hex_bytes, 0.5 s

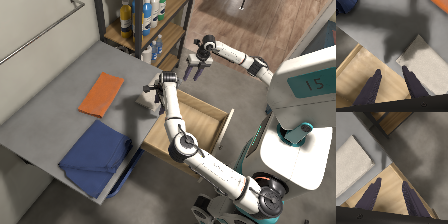R 246 963 875, -16 99 -3, 96 16 25, 55. L 71 947 651, -6 99 14, -37 -15 92, 55. Base. Camera 1201, 10 83 55, 99 -12 0

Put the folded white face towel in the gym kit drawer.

9D94449177F28A57FD9268449B697F7F27F3837917800800800
